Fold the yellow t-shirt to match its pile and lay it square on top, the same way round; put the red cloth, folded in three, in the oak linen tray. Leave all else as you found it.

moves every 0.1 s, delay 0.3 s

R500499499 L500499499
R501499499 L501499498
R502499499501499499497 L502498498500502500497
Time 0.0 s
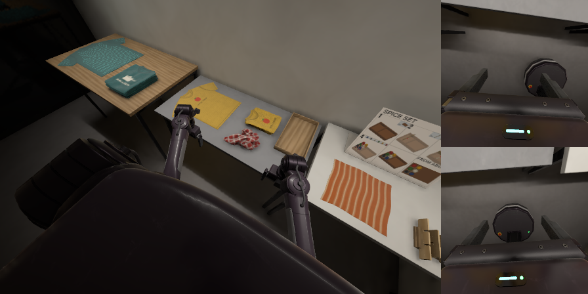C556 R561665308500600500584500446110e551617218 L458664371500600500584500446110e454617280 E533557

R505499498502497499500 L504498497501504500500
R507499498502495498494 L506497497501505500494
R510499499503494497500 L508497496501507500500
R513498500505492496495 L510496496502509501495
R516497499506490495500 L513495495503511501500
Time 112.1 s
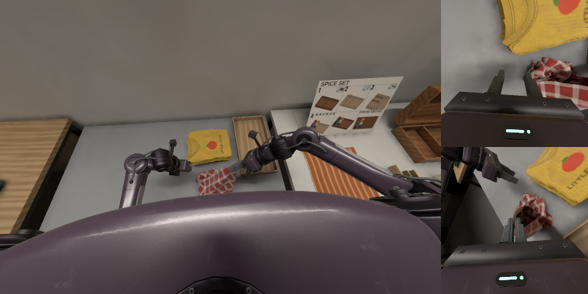C561 R508639303425565489539557572003e615582262 L455668313517596520598485487041e429615224 E494562

R498494499503499501500 L494500497501504498500e462483509
R496486499508498502500 L487500493503509495503e466482495
R494481498511498503500 L484499491505512494500
R493480497511498504500 L483498490506513494504
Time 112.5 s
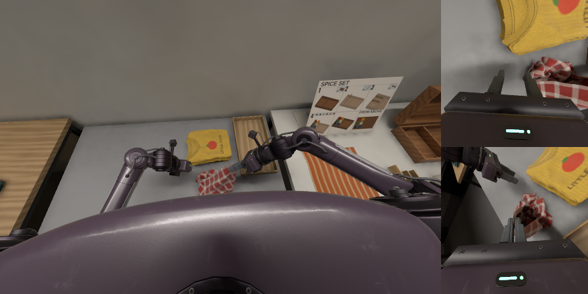C561 R508639303425565489539557572003e615582262 L455668313517596520598485487041e412610230 E494562

R493480498511498505500 L484499489505513494500
R492480499511498505500 L486500489505513494500
R492479499510498504500 L488500490505513493500
R492479499510499504500 L489500489505513494503
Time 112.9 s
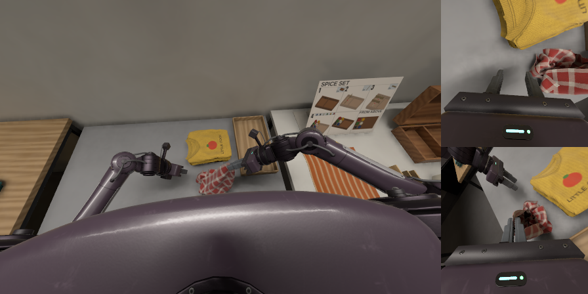C561 R506632303423563495534548581003e618579260 L449668310528593523593479470045e399602225 E494562

R491479498511499504500 L491500488505513494500
R490479497511498504500 L493500487505513494500
R491479498511498504500 L495501487505512494500
R491481498510498504500 L497502487504511494500
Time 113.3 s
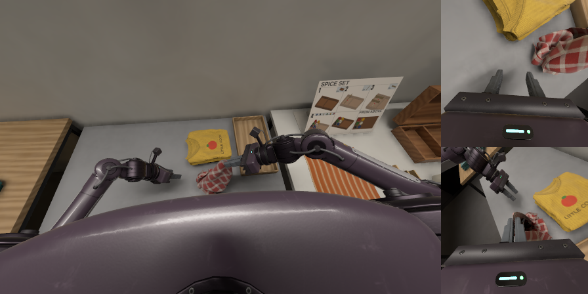C561 R503623303419558503529537588003e620575258 L443668305541588522583474450048e393596219 E494562

R492483498508498504500 L499502489503510496500
R493486499506499503500 L500502491503508497503
R496491499505500502500 L501501493502505497500
R498494498 L501500495501503498500
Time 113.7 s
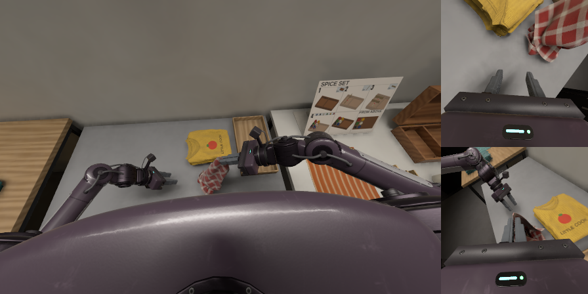C561 R498614302415552509525523594003e622573257 L441669300553582520569471433048e390592216 E494562

R499496498502499501500 L501500497501502499500
hold
R500500499500500500500
hold
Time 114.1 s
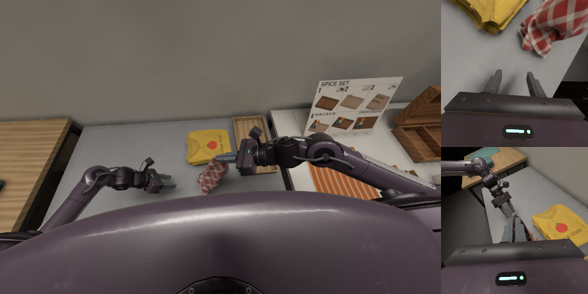C561 R496610302413548512523517596003e622573256 L441670297559579517561471427051e389591216 E494562

hold
hold
hold
hold
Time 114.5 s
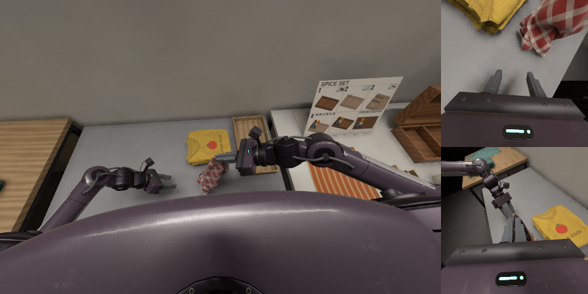C561 R496610302413548512523517596003e622573256 L441670297559579517561471426051e389591216 E494562

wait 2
L500499499
R501495499e501494502 L500495499e500497501
R501488499e501487502 L500488499e500489501
R500481499e500482501 L500481499e500483501
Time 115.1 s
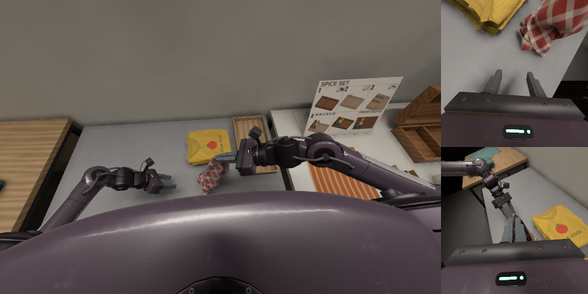C561 R496610302413548512523517596003e622573256 L441670297559579517561471426051e389591216 E494562

R500475499e500479502 L500476499e499479501
R501475499e500479501 L501475499e499479501
R501478499e500481500 L500478499e500480501
R500480499e499481501 L500480499e500481501
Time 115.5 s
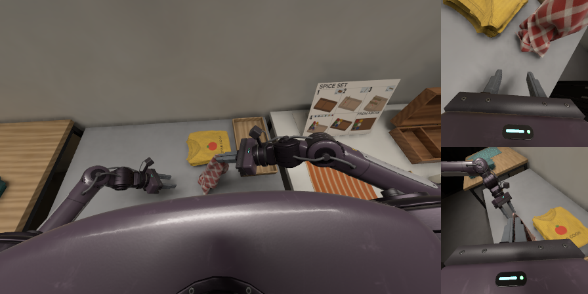C561 R496609302413548512523517596003e622572257 L441669297559579517561471426051e389591215 E494562

R500480499e499481501 L501480499e501481501
R501483499e499482499 L501483499e502482501
R501490499e499486498 L500489499e502486502
hold
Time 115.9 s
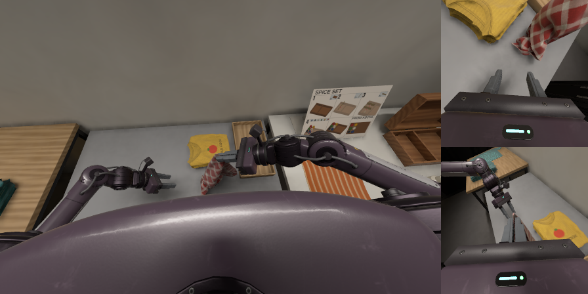C561 R496608302413548512523517596003e622572257 L441668297559579517561471426051e388591215 E494562

R500499499
hold
hold
hold
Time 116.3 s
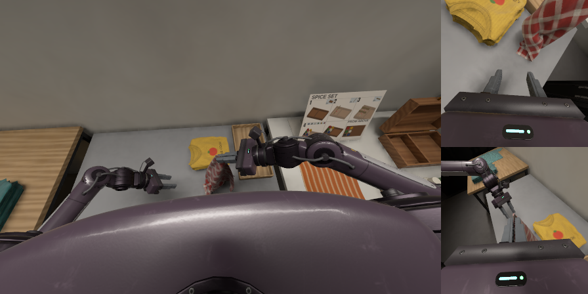C561 R496610302413548512523517596003e622573257 L441670297559579517561471426051e389591216 E494562

hold
B500503500
B498508500
B497516500
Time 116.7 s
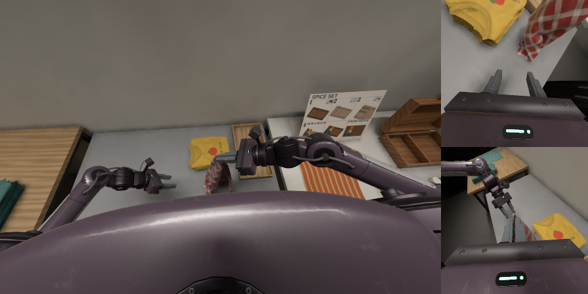C561 R496610302413548512523517596003e622573257 L441670297559579517561471426051e389591215 E494562

B496524500
B494532500
B493538500
B492543500
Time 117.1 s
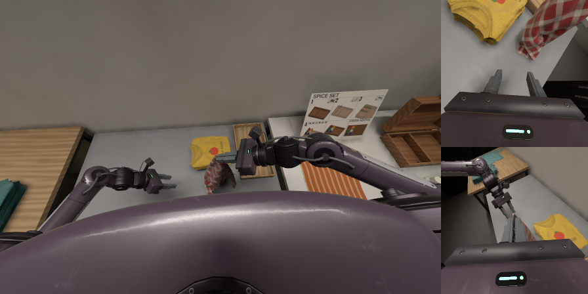C561 R495610302413548512523517596003e620573256 L440669296559579517561471426051e387591215 E494562

B491548499
B491553499
B490556500
B489559500
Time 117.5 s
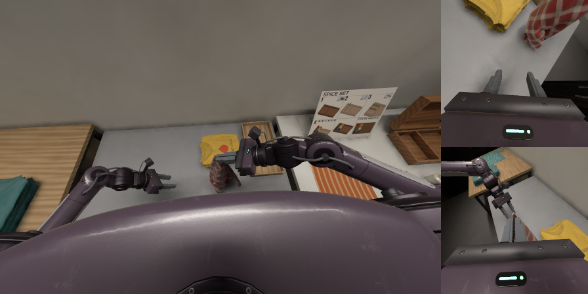C561 R495610302413548512523517596003e621573257 L441670297559579517561471426051e389591215 E494562

B489561500
B489562500
B489561500
B490559499
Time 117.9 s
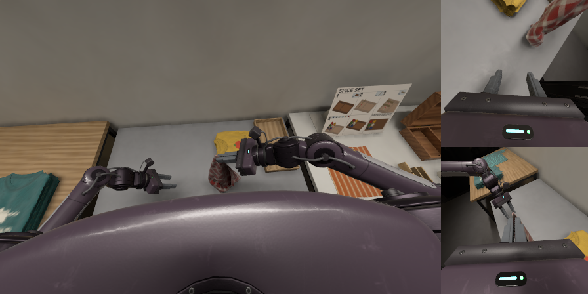C561 R496610302413548512523517596003e621573256 L441670297559579517561471426051e389591215 E494562

B490557499
B490555500
B491551500
B492545500
